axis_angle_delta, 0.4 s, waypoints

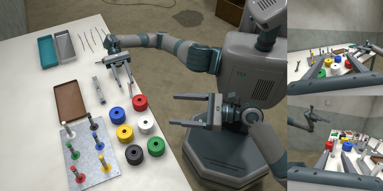R 218 -553 57, 75 61 -25, 63 -77 0, 49. L 383 -267 170, 12 -99 -10, -98 -14 14, 96. Camera 895 -133 875, -58 -29 -76, -35 93 -9

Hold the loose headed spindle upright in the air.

right position: 0.1 0.1 -0.8; rotation: -0.34 0.24 0.91 0.7
left position: -9.2 -12.5 -9.8; rotation: 0.20 -0.87 -0.45 8.9
